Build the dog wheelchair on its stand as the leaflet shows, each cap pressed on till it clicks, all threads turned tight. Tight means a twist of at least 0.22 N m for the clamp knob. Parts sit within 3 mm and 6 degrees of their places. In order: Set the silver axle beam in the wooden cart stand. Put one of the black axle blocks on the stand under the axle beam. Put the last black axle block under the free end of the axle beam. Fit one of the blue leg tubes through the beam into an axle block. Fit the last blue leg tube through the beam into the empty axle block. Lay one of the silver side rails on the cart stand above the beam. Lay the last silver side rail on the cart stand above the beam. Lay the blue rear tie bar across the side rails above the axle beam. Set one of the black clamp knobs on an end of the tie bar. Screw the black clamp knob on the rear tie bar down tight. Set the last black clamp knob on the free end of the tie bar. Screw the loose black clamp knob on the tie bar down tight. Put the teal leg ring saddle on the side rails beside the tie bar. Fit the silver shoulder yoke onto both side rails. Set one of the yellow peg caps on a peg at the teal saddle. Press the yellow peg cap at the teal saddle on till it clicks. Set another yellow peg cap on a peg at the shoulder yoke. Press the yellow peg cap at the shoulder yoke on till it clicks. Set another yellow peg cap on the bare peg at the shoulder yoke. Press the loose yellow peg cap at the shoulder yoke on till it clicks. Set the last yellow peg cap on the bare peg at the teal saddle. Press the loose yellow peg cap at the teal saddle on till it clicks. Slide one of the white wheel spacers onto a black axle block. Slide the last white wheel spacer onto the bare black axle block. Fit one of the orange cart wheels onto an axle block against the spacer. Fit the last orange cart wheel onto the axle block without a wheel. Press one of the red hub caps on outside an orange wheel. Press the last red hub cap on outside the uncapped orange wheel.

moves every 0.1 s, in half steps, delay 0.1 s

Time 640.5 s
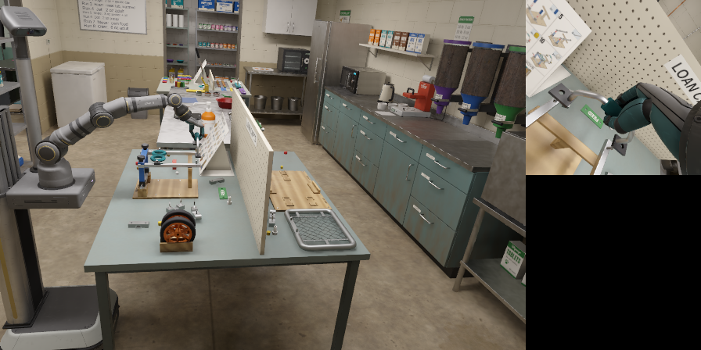C523 R432640684499600502598501519000t513534603i517546604m504543603e337608643

Rt501505499
R501498497
hold
hold
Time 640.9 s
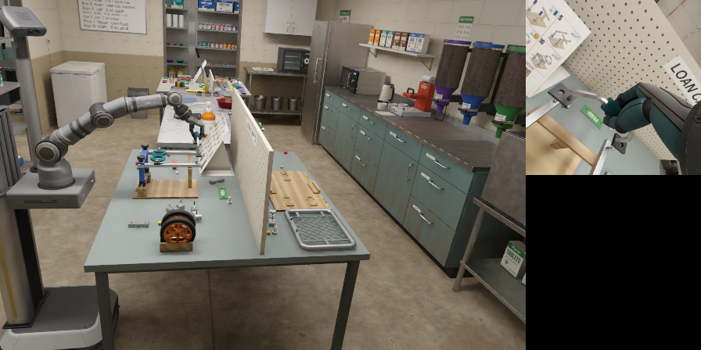C523 R432640684499600502598501519000t513533603i518545604m504543603e337608643

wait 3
R497508503493506499500
R493520509488514498500
R492526512488514498500
R494526507491510499500
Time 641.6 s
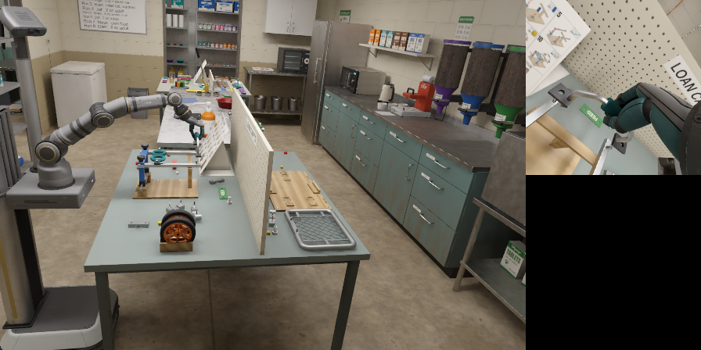C523 R432641685499600499599501516000t513533603i518545604m504543603e337608644

R498518501
R499508498498502501500
hold
hold
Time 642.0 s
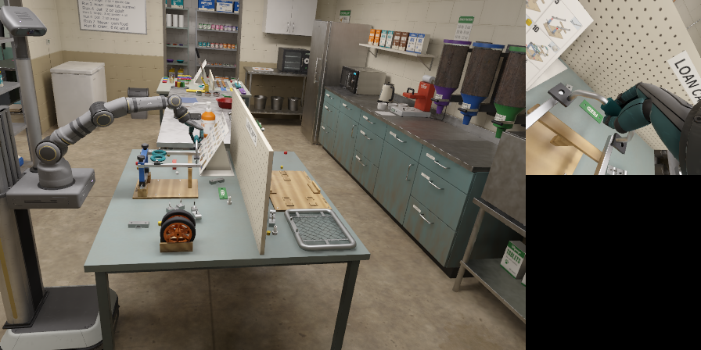C523 R431645685499600495599501512000t513533603i518545604m504543603e336608646

hold
hold
Rt502506498
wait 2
R500502500
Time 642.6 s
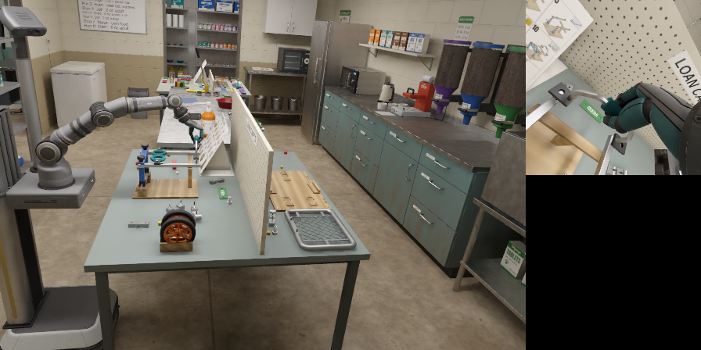C523 R431645685499600495599502511000t513534603i518546604m504543603e336608646

R500506500
R500510500
R499512498
R499514498
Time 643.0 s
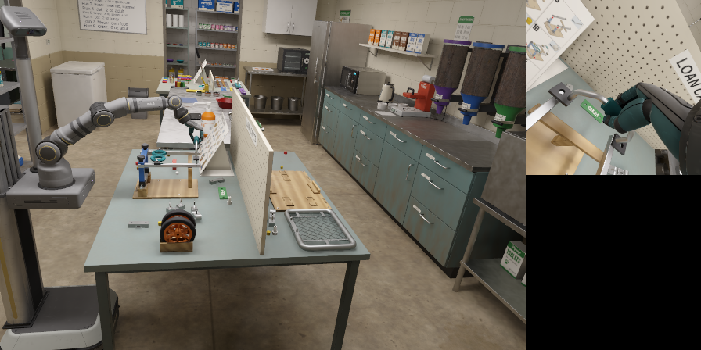C523 R431646686499600495599501511000t513534603i518546604m504543603e336608646

R499514498
R499514498
R500514500
R500514500t500504499m500500501
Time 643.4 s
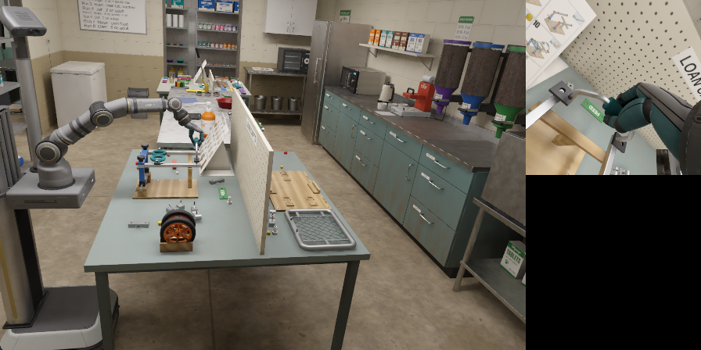C523 R431649686499600495599501511000t513535603i517545604m504542603e336608645

R500514500
R499516498t500504499i500496499
R499512498m500499500
Rt501507498
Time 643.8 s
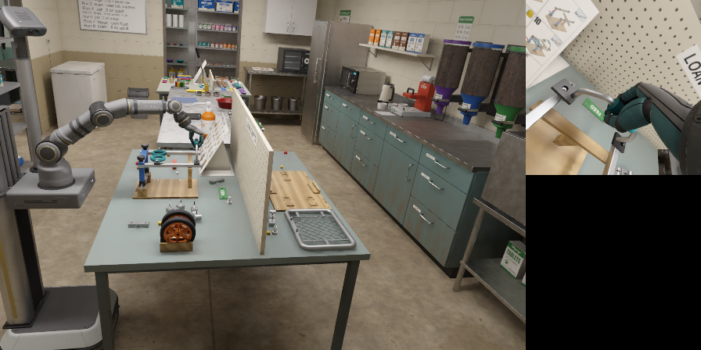C523 R431651686499600495599501511000t513536603i518544604m504542604e336608645

hold
Ri499496499m500498500
Rt500497502i500502502m500500502
Rt500500502i500498501m500499501
Ri500496500
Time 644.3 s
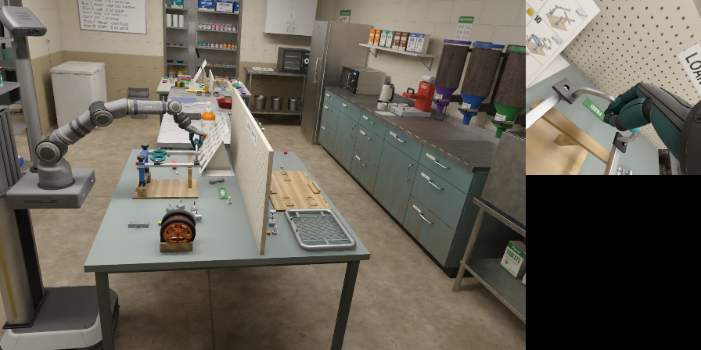C523 R431652686499600495599501511000t513535604i518546606m504542605e336607645

Rt500503499i500497499m500498499
R499492498t501509496i499495497m500497498
R499482498t501513494i499493496m500497498
R499474498t501511495
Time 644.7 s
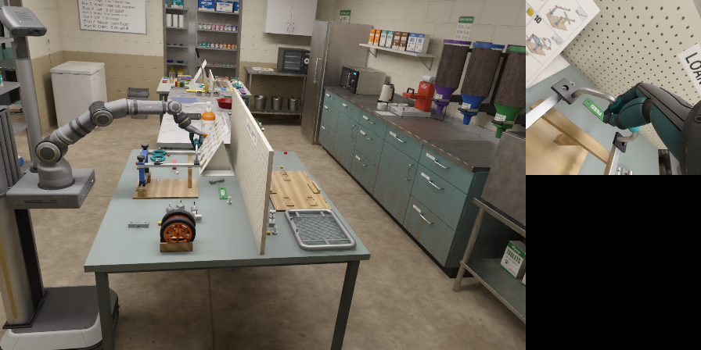C523 R431651686499600495599502511000t513536604i517544605m504541604e336607645

R500470500m500497499
R502470499t501509497i500493498
R502472499
R501478497
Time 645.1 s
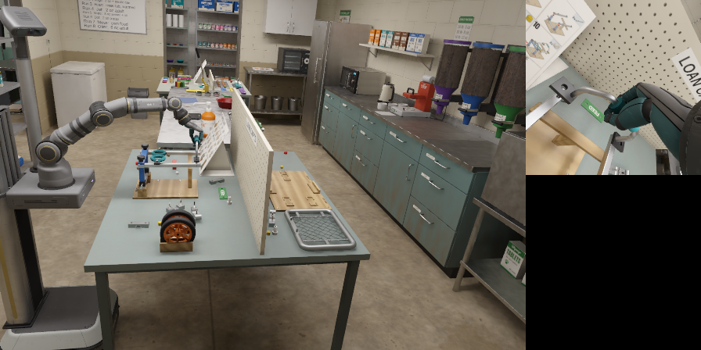C523 R431647686499600495599502511000t513537604i518544605m503540604e336608646

R499486498i499493497
Rt502510496
hold
hold
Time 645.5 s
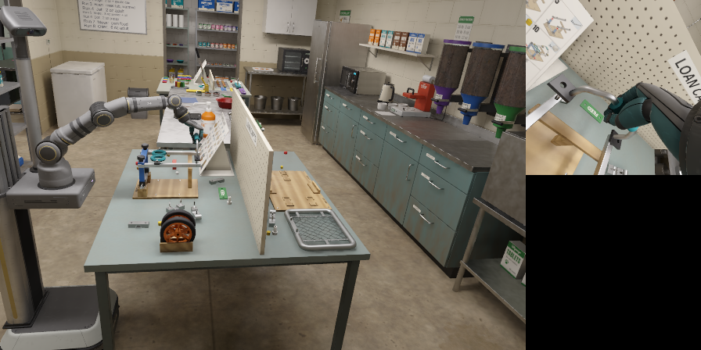C523 R431645686499600495599502512000t513537604i517544605m503540604e336608646

hold
hold
hold
hold
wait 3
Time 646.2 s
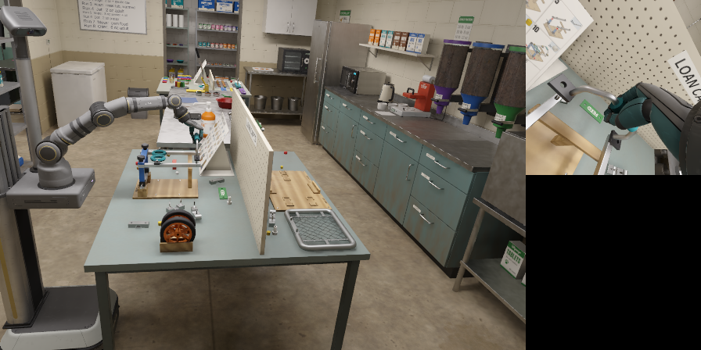C523 R431645686499600495599501511000t513537604i517544605m503540604e336608646

hold
hold
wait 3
R501498502492502501500
R502500504481502501500
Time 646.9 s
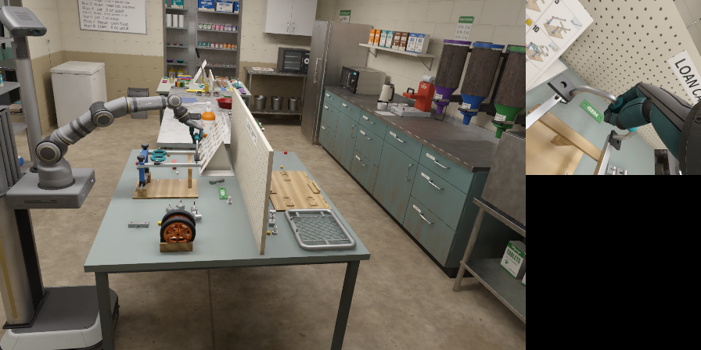C523 R431645686499600495599502511000t513537604i517544605m503540604e337608647

R500502506473504503500
R500506506471504503500
R500508504477504503500
R499512503486502502500
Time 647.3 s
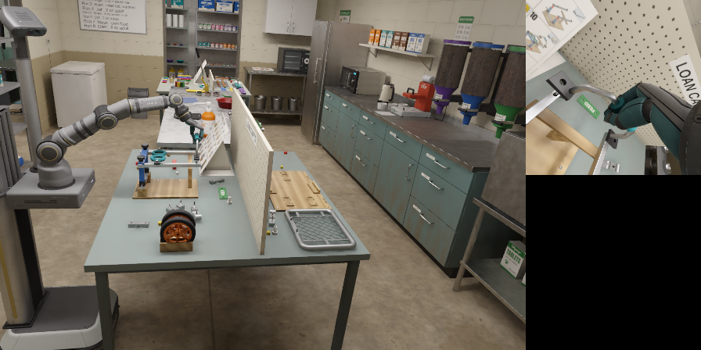C523 R431645686497598481599504509000t513537604i517544605m503540604e339616655

hold
hold
R499502498
hold
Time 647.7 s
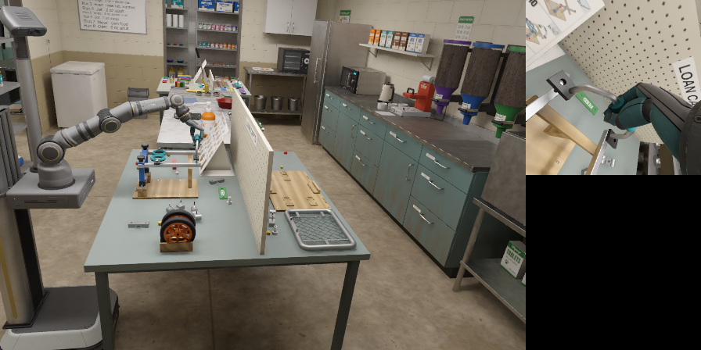C523 R431647686497597477600505508000t513537604i517544605m503540604e339618656

hold
hold
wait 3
R501498497496502500500
R499500498492506501500
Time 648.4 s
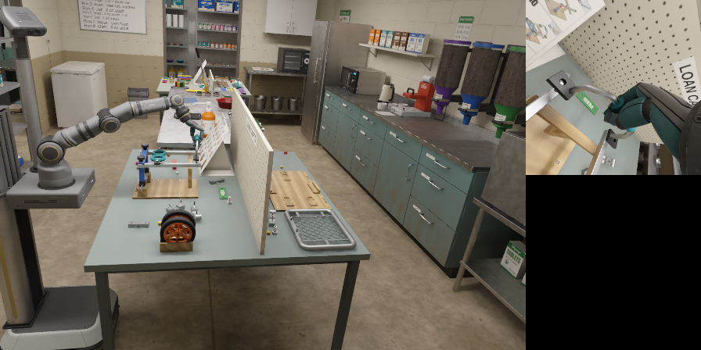C523 R431647686497597477600505508000t513537604i517544605m503540604e339618656

R497502499
hold
hold
hold
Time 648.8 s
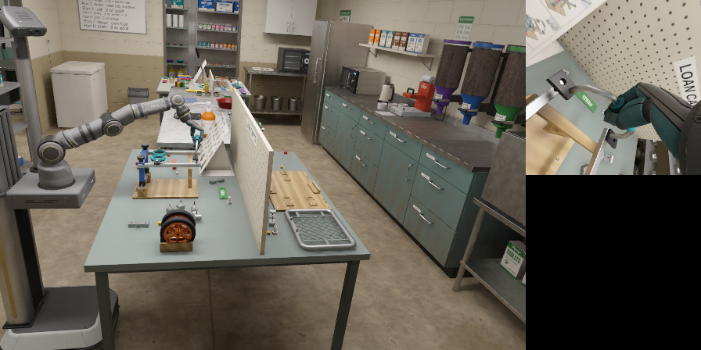C523 R431647686496596474600506506000t513537604i517544605m503540604e340622660

hold
Re504514509
R499498498498500501500
hold
